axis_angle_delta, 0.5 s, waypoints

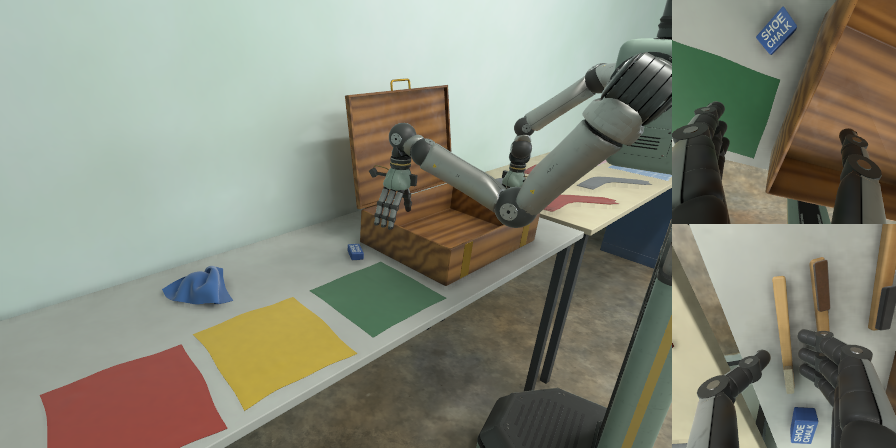R 434 -464 34, 0 0 -100, 35 94 0, 31, tips 0 -25 144, 23 24 146, 0 24 146, -23 25 146. L 601 189 169, 0 0 -100, 0 -100 0, 126, tips 0 76 145, 23 -74 147, 0 -74 147, -23 -74 147. Base. Camera 28 1307 684, 53 -75 -41, -81 -58 2

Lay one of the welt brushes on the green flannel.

right position: 0.0 0.0 -1.9; rotation: 0.84 -0.54 -0.02 0.5; gripper: 3.3; thumb: 0.0 -0.1 0.0; index: 0.0 -0.1 0.0; middle: 0.0 -0.1 0.0; ring: 0.0 0.0 0.0
left position: 0.0 0.0 0.0; rotation: -0.86 -0.50 0.03 0.1
